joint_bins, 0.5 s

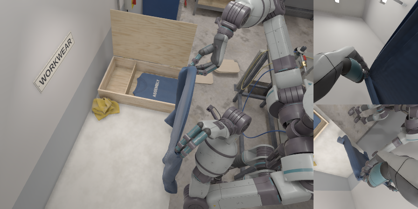R joints 152 57 -106 114 -49 62 53, 563 -123 1544, 80 45 -38, -57 39 -73, 0, tips 23 55 150, 37 65 154, 7 66 153. L joints 68 17 -29 136 -51 -107 14, 565 259 1544, 64 67 -39, -28 -27 -92, 0, tips 21 -54 151, 29 -70 154, 5 -69 153. Torso joints 558. Base. Camera 642 497 2146, 5 -54 -84, -98 -19 6

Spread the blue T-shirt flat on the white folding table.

131 132 132 133 148 150 124 0 128 128 128 128 128 128 128 128 128 114 109 117 129 59 144 105 0 128 128 128 128 128 128 128 128 128 128 128 128 128
